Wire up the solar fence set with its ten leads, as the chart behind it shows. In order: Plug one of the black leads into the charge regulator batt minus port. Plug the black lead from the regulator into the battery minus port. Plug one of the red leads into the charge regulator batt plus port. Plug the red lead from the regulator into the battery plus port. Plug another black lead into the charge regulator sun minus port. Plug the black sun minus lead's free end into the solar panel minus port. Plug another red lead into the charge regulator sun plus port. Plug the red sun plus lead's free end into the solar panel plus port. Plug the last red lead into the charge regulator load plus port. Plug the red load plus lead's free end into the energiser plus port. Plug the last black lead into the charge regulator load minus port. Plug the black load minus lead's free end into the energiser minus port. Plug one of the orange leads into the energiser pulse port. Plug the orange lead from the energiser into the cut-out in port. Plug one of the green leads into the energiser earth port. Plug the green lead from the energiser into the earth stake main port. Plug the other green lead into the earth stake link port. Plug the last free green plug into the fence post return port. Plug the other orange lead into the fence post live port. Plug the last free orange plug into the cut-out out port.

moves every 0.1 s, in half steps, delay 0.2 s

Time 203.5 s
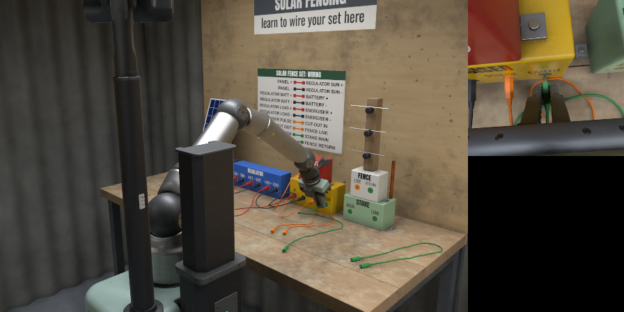C514 R583649643536587534568500427012e498551578

R512502510
R510500510
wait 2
R504500504
R498500500
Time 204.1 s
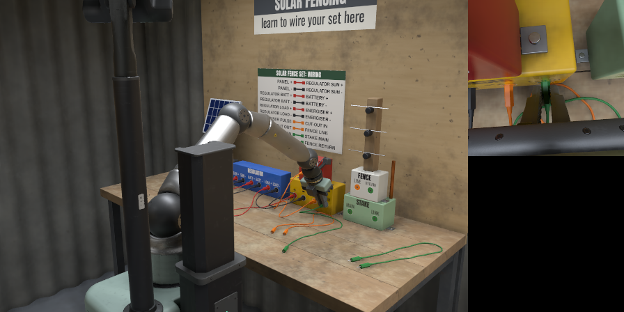C514 R585649644535588533569500427012e500554580

R496500498
hold
hold
R498500500500498502513
